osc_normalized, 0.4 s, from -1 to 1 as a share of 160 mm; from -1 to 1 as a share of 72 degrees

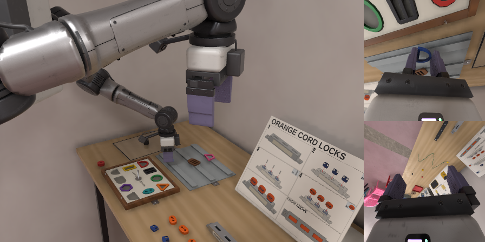R 599 -109 558, 0 0 -100, 0 100 0, 94. L 229 526 50, 0 0 -100, -41 91 0, 31. Base. Camera 757 -636 778, -34 85 -41, 93 36 -2

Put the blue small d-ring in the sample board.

[0.000, 0.000, 0.000, 0.000, 0.000, 0.000, -1.00, -0.314, -0.237, 0.025, 0.001, -0.002, 0.468, 0.42, 0.000, 0.000, 0.000]
